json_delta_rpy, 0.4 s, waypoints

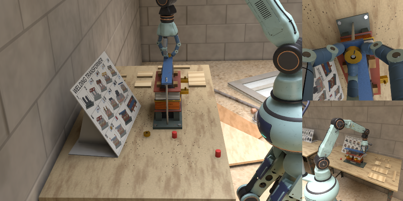R 417 -303 222, 0 0 -100, -62 79 0, 30, tips 0 -23 146, 20 11 147, -20 12 147. Base. Camera 655 1386 802, -8 -90 -43, -99 11 -4

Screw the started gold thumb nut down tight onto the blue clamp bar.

{"arm": {"position": {"x": -0.3, "y": -0.2, "z": -0.2}, "rotation": {"roll": 0.0, "pitch": 0.0, "yaw": -17.2}, "grip": 0.17, "thumb": {"thumb_x": 0.0, "thumb_y": 4.7, "thumb_z": 0.0}, "index": {"index_x": -0.3, "index_y": 0.3, "index_z": 0.1}, "middle": {"middle_x": 1.8, "middle_y": -1.0, "middle_z": -0.6}}, "base": {"forward": 0.2, "left": -0.3, "turn_left": 0.0}}
